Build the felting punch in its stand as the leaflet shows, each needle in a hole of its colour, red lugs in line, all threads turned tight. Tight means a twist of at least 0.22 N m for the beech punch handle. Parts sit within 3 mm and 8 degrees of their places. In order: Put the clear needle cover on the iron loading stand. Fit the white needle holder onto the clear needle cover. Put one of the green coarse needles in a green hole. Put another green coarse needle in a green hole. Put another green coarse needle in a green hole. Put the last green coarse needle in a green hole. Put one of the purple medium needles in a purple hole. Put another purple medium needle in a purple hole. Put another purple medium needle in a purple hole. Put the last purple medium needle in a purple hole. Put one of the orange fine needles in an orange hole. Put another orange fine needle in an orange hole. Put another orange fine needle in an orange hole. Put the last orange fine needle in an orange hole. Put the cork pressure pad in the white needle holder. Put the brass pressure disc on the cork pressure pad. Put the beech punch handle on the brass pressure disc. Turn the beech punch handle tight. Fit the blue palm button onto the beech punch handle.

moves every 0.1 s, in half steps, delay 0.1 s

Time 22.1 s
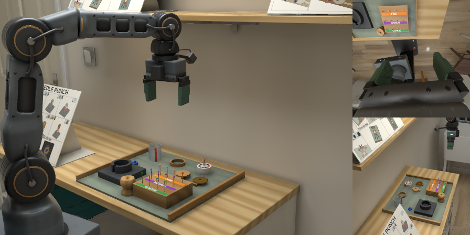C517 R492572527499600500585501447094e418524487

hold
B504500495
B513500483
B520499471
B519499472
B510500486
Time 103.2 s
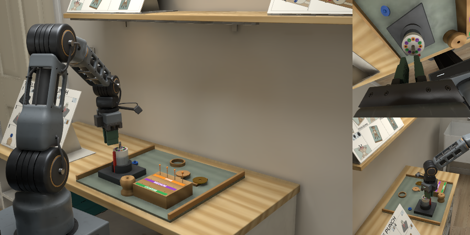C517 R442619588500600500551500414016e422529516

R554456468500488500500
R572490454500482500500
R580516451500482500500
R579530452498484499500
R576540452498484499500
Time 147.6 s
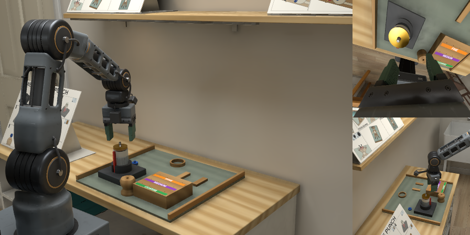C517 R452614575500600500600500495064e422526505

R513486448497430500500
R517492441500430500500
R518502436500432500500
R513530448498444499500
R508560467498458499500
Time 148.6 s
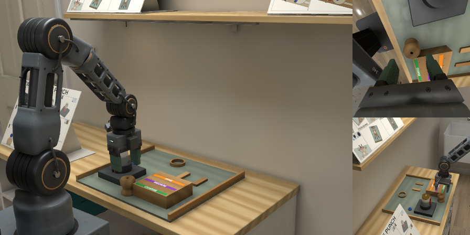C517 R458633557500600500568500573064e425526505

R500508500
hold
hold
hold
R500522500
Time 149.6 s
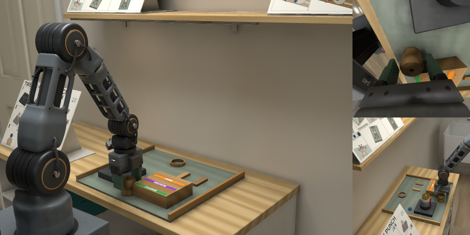C517 R458647556500600500567500574064e430529513

R500502500500500500460
R500500500500500500460
R500500500500500500490
R500500500500500500490
R500500500500500500490
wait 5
R500476500
R499448502
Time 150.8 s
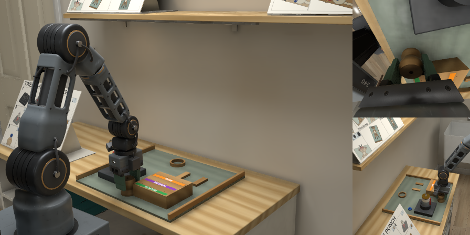C517 R458647557500600500567500574048e430529512

R496422510500506500500
R493408526500514500500
R488410548500528500500
R482422564500542500500
R480430575500548500500
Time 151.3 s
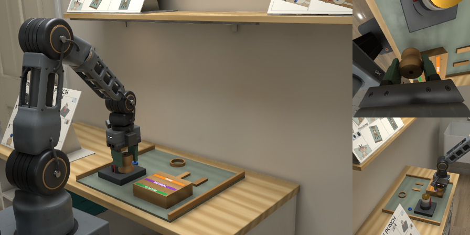C517 R455625564500600500578500562048e423525504

R479434579502548501500
R478452587502546501500
R476472588502546501500
R482500566502540501500
R490516539502532501500
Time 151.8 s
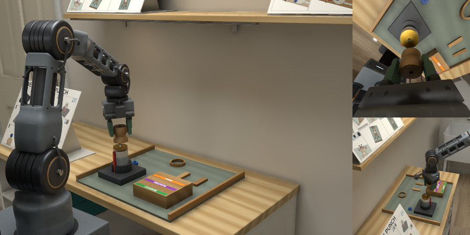C517 R449612586500600500597500522048e424528514

R497514516500516500500
R499506504500506500500
hold
hold
hold
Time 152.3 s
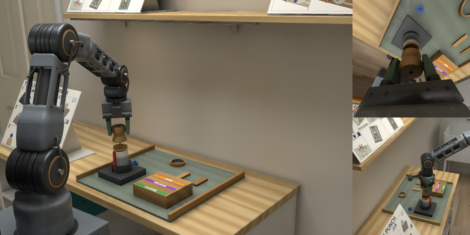C517 R448614590500600500599500511048e424529517

R500504500
R498510499
R498512499
R500510500
R500510500
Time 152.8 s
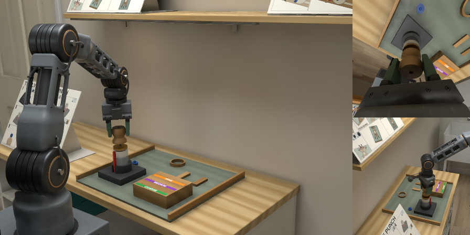C517 R448616590500600500599500511048e424530517

R500512500
R500510500
hold
hold
R500502500500546500504
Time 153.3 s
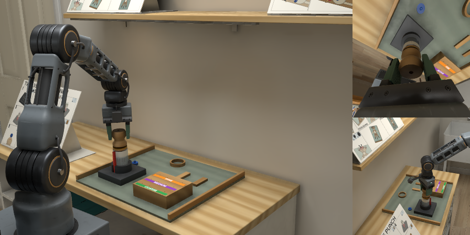C517 R448618590500600500599500511048e425530518

R500502500500592500500
R500502500502608501500
R500502500503610500500
R500502500502608501500
R500502500500608500500
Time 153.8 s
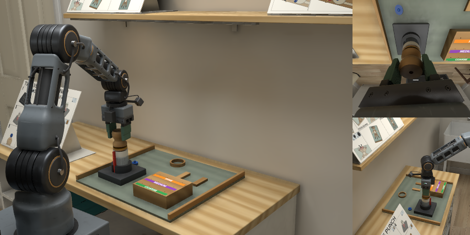C517 R448618590500600500574500432048e425530518

R500502500500610500500
R500502500502610501500
R500502500502608501500
R500502500502610501500
R498502499500610500500
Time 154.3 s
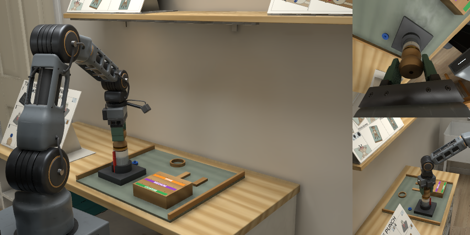C517 R448618590500600500479500402049e425530518

R498502499502610501500
R500502500502608501500
R501502498500610500500
R500502500500610500500
R498502499500602500510
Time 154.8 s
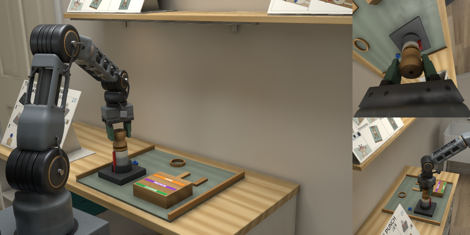C517 R448618590500600500405500469049e425530518

R498502499500568500500
R500502500500530500500
hold
hold
hold
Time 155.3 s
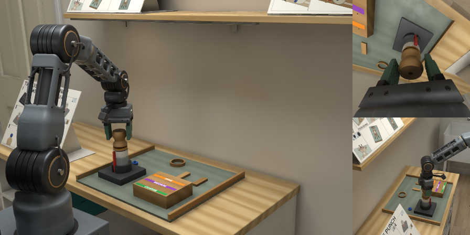C517 R448619590500600500401500511059e425530518

hold
hold
R500500500500450500500
R500500500500400500500
R500500500500386500500
R501500498500382500500
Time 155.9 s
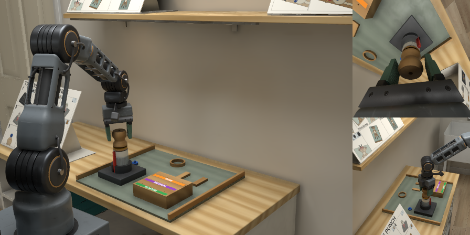C517 R448619590500600500411500454059e425530518

R501500498498382499500
R500500500498382499500
R499500502500384500500
R500500500500382500500
R501498498498382499500
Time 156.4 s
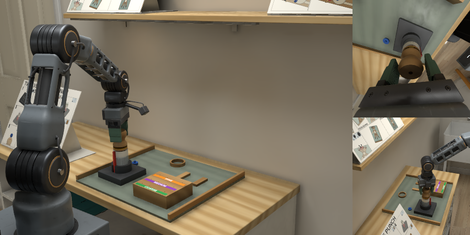C517 R448619590500600500492500400059e425530518

R500500500498384499500
R500500500500384500500
R500500500500382500500
R500500500498382499500
R500500500498382499500
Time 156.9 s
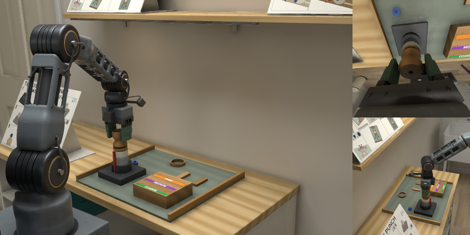C517 R448619590500600500591500459059e425530518

R500500500498382499500
R500500500500382500500
R500500500500382500500
R500500500498382499500
R500500500498382499500
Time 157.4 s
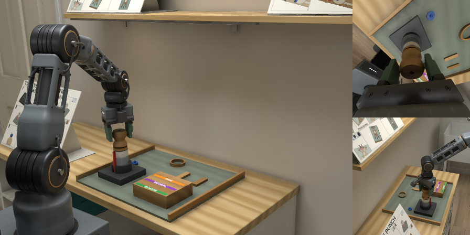C517 R448619590500600500576500565059e425530518

R500500500500382500500
R500500500500382500500
R500500500498384499500
R500500500498382499500
R500500500500382500500
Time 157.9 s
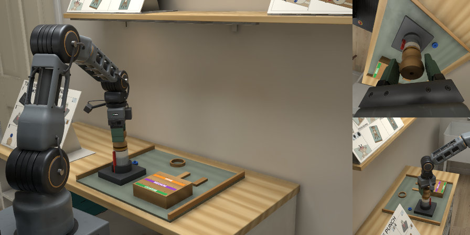C517 R448619590500600499474501597059e425530518

R501498498500384500500
R500498500500390500485
R500500500500428500500
R500500500500470500500
hold
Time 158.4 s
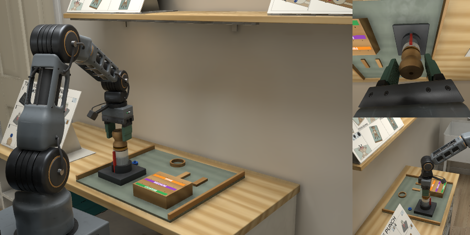C517 R448619590500600500414500551059e425530518

R500500500
hold
hold
R500500500500500500493
R500500500500500500504
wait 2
R500500500500546500500
R500500500500592500500
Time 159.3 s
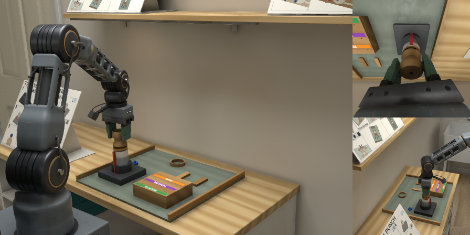C517 R448618590500600500416500554049e425530518

R500500500500608500500
R500500500500610500500
R500500500500610500500
R500502500500608500500
R501502498502608501500
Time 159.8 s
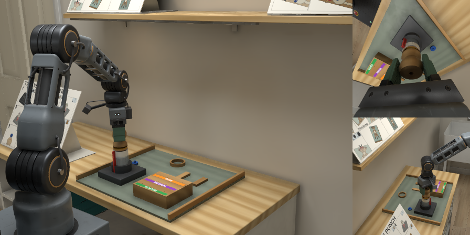C517 R448618590500600500493500600049e425530518

R501502498502610501500
R501502498500610500500
R500502500500610500500
R500502500500610500500
R500502497502610501500
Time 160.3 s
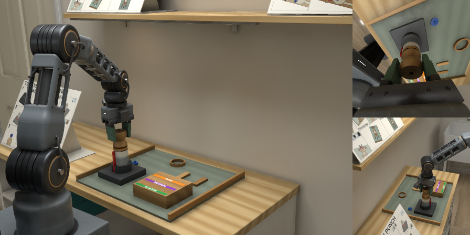C517 R448619590500600500588500548049e425530518

R500502497502610501500
R498502499502610501500
R500502500499610502500
R500502500499610502500
R498502499502610501500
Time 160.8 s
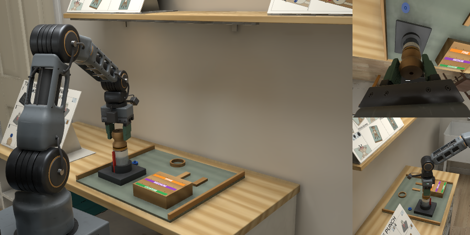C517 R448619590500600500586500449049e425530518

R498502499502610501500
R500502500502610501500
R500502500500610500500
R500502500500610500500
R500502500502610501500
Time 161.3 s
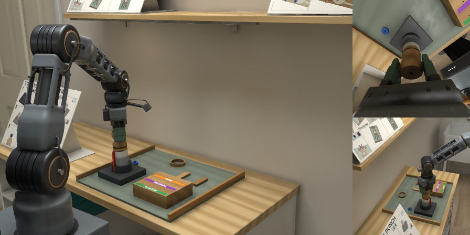C517 R448619590500600500499500400049e425530518

R500502500502608501500
R500502500502608501500
R500502500500610500500
R500502500500610500500
R499502502500610500500
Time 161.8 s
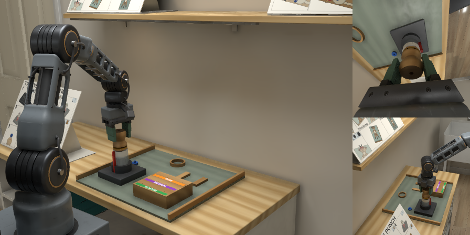C517 R449619590500600500413500450049e425530518

R499502502502604501510
R500502500500568500500
R500502500500528500500
R500502500500508500500
R500500500
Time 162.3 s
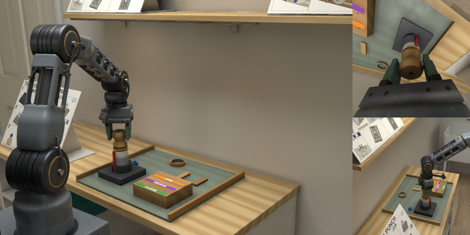C517 R448619590500600500401500511058e425530518

hold
hold
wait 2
R500500500500450500500
R500500500500400500500
R500500500500384500500
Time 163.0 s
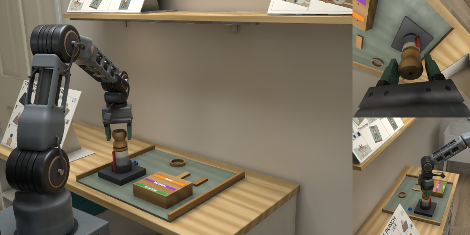C517 R448619590500600500403500475059e425530518

R500500500500382500500
R500500500500380497500
R500500500500382497500
R500498500500384500500
R500500500499382502500
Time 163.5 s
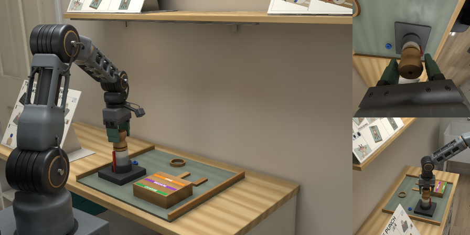C517 R448619590500600500481500402059e425530518

R500500500498382499500
R500500500498382499500
R500500500498384499500
R501500498498382499500
R500500500500382500500
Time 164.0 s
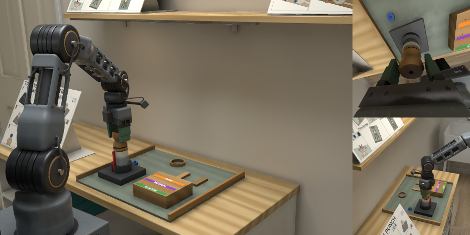C517 R448619590500600500580500440059e425530518

R500500500500382500500
R500500500498382499500
R500500500498382499500
R500500500498384499500
R500500500500384500500
